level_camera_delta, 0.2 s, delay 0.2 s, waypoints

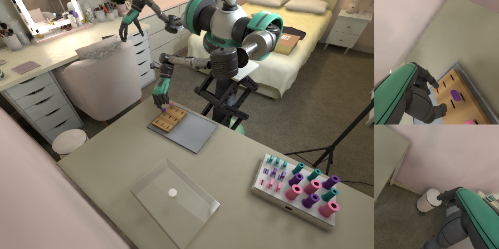R -316 413 1092, 0 100 0, -78 0 -63, 96, tips 15 -12 123, 21 106 124, 4 106 125, -13 107 122, -28 104 102. L -130 613 722, 21 97 -14, 56 0 83, 21, tips 15 -21 124, 15 -72 125, 6 -43 74, -10 -40 66, -21 -39 60. Base. Camera 719, -1 73 69, 100 2 0

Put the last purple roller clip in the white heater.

R501500500500500500500 L492513508500500501501t500500500i500501500m500500500r500500499l501500499 B500500500
